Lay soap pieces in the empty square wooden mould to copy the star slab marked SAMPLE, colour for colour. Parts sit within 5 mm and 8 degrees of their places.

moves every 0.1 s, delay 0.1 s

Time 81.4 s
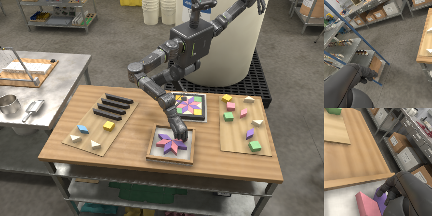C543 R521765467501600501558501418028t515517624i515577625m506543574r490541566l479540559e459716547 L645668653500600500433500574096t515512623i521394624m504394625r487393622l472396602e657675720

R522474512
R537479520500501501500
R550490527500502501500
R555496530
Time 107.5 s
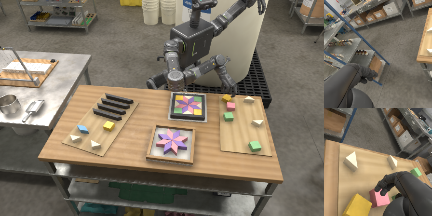C543 R602760554499600500571500430060t515509624i524584625m506585625r490540566l479539559e518719529 L646669654500600500433500574096t515512623i521394624m504394625r487393622l472396602e657675720

R500510501
hold
hold
hold
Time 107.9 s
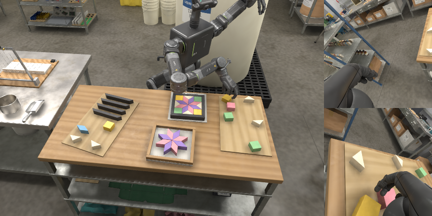C543 R604765556500600500571500430060t515509624i524584625m506585625r490540566l479539559e520721529 L645669653500600500433500574096t515512623i521394624m504394625r487393622l472396602e657675720

hold
hold
R498499499
R497500499
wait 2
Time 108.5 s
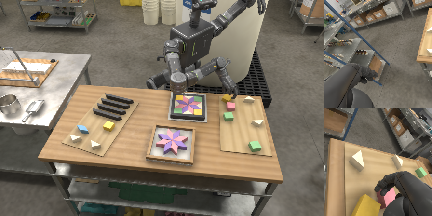C543 R603765555500600500571500430060t515509624i524584625m506585625r490540566l479539559e519721529 L645669654500600500433500574096t515512623i521394624m504394625r487393622l472396602e657675720

R499499500
hold
R499501500
R499508500
R498515501501499499500
R498516501
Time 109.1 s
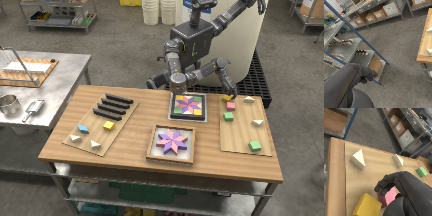C543 R603767556500600500571500430060t515509624i524584625m506585625r490540566l479539559e519722529 L645669654500600500433500574096t515512623i521394624m504394625r487393622l472396602e657675720

R498512500
R499506499
hold
R500500500
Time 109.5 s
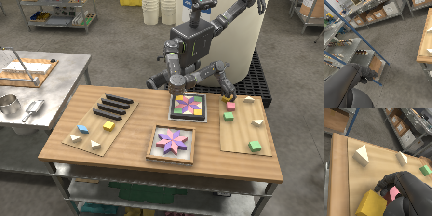C543 R603771556501600501572500431060t515509624i524584625m506585625r490540566l479539559e518725529 L645669653500600500433500574096t515512623i521394624m504394625r487393622l472396602e657675720

Rt500504500i500496500m500496500
Rt500510500i500491500m500490500
Rt500502500i500499500m500499500
Rt500506500i500497500m500498500r500500499l500500499
Rt500510499i499495500m500496499r500500497l501500497
